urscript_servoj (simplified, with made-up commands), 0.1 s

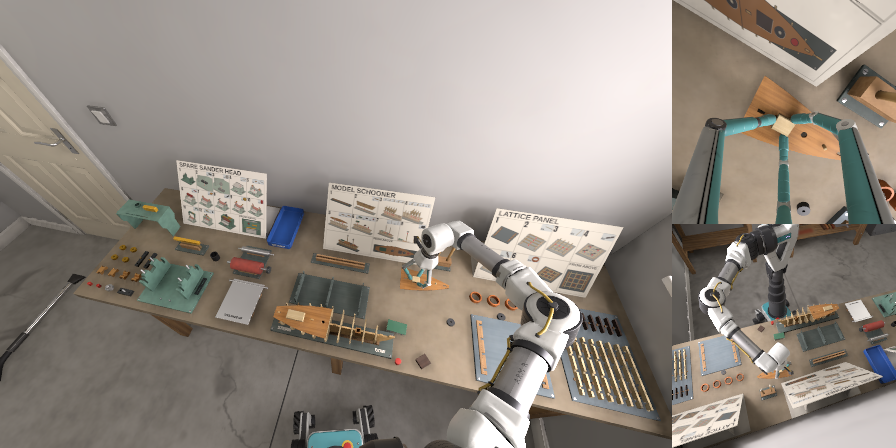R joints 102 53 -118 73 -79 71 -57, 610 -367 15, 1 0 -100, -27 -96 0, 27, tips 0 -21 198, 17 9 198, -18 10 198. Torso joints 311. Camera 111 -14 1030, 62 -3 -78, -6 -100 -1
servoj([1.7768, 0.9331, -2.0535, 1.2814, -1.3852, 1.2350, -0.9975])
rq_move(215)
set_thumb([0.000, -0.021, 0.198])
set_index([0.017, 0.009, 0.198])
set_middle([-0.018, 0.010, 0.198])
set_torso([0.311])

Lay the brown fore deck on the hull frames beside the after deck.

servoj([1.7762, 0.9349, -2.0533, 1.2815, -1.3855, 1.2331, -0.9985])
rq_move(238)
set_thumb([0.000, -0.013, 0.196])
set_index([0.005, 0.003, 0.195])
set_middle([-0.006, 0.004, 0.194])
